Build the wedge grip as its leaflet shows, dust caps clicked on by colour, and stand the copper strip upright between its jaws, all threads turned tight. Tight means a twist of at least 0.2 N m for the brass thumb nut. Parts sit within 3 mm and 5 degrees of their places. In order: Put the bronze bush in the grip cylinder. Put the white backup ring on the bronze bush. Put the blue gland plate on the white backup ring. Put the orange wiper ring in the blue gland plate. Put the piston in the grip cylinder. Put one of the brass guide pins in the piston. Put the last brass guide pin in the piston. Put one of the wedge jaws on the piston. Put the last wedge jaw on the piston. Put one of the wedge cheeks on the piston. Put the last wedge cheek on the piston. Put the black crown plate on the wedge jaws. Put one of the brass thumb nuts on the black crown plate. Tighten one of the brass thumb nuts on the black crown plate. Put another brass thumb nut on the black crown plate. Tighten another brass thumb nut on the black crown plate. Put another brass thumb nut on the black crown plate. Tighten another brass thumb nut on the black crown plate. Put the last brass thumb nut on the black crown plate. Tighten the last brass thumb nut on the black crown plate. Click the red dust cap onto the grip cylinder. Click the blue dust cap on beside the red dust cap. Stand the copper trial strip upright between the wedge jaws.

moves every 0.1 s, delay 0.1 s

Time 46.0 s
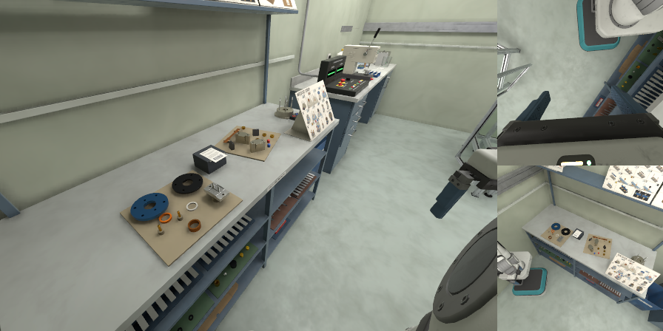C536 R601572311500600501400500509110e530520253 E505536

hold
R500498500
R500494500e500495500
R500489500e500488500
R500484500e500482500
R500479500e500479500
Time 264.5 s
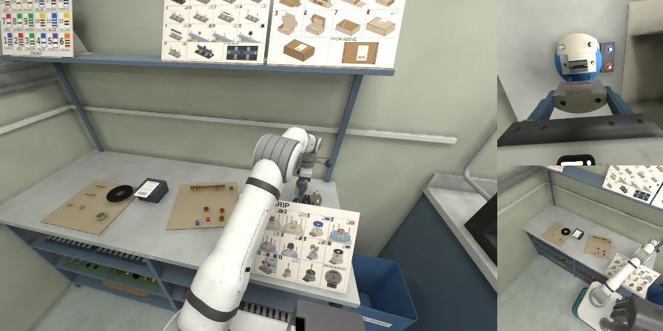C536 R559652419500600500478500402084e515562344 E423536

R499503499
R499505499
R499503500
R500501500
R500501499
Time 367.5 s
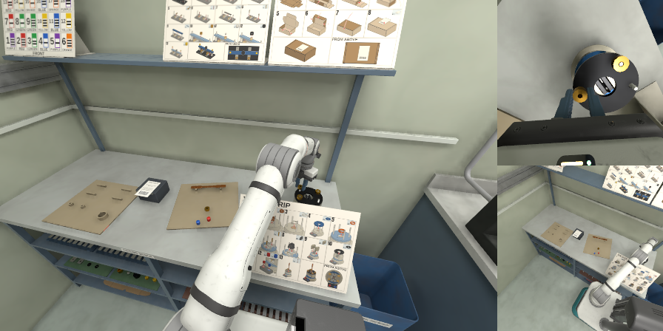C536 R561659427500600500570500429025e517571350 E423536

hold
R500502500
R500505500
R500506500
R500504500500501500500
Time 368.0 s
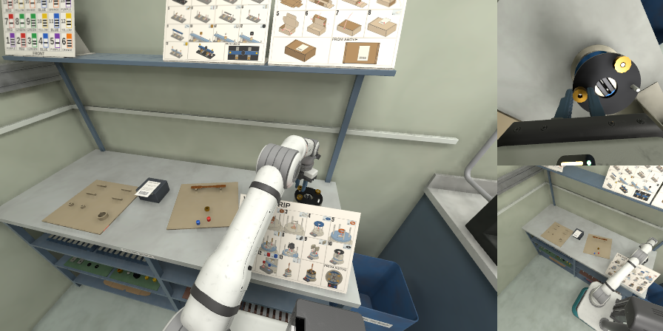C536 R561660427500600500570500429025e517571350 E423536

R500502500500510500500
R500501500500521500500
R500501500500536500500
R500501500500549500500
R500501500500555499500
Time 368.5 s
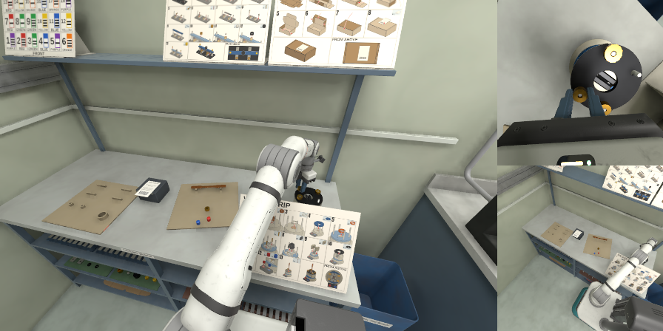C536 R561661427500600500538500407025e517572351 E423536

R500501500499556499500
R500501500500556500500
R500501500500556500500
R500501500500556500500
R500501500500556500500
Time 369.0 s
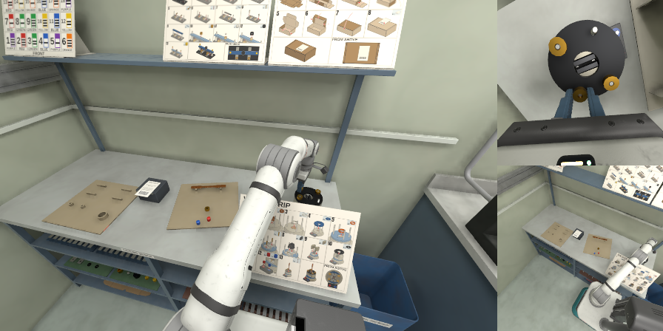C536 R561661427500600500441500419025e517572351 E423536

R500501500500557500500
R500501500500557500500
R500501500500556500500
R500501500500556500500
R500501500499556500500
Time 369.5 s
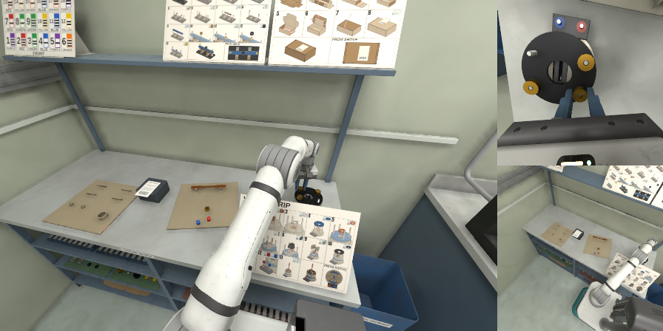C536 R561661427500600501400500508025e517572351 E423536

R499501500499556500500
R499501500500556499500
R499501500500556499500
R499500500500556500500
R499500500500556500500
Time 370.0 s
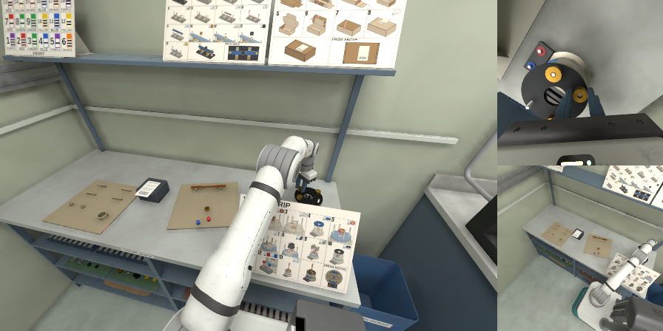C536 R561661427500600500454500589025e517572351 E423536

R499500500500556500500
R499500500500556500500
R499500500500557500500
R499500500500557500500
R499500500500556500500
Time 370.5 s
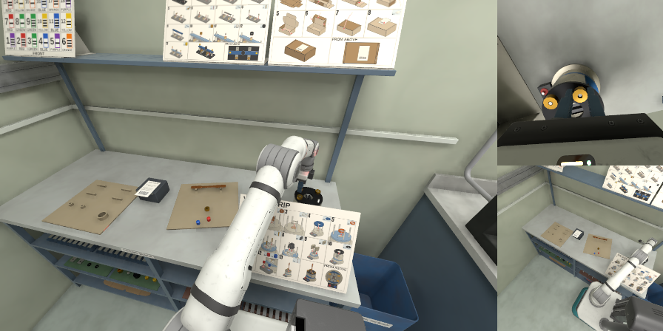C536 R561661427500600500552500586025e517572351 E423536

R499500500500556500500
R499500500499556500500
R499500500499554500500
R499500500500543500500
R499500500500530500510
